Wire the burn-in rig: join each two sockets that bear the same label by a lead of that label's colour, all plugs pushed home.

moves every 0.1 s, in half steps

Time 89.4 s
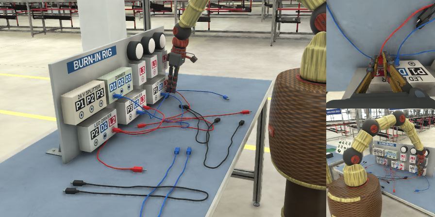C520 R507624666482598507463500407014e571479610

R480494508503500505500
R477494509
R477492509503498507500
R475492511
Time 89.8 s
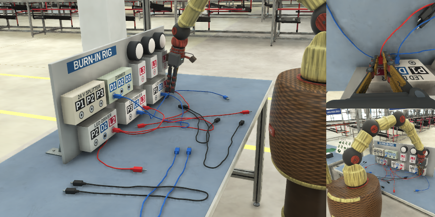C520 R506624667481598507463499407014e570480611

R471492512504500509500
R471490512
R468490513
R464488514504500509500
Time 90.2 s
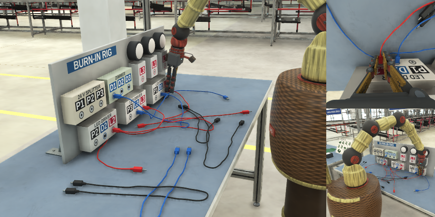C520 R505624667481598507463499407014e569481611

R498498500500500500500
hold
hold
hold
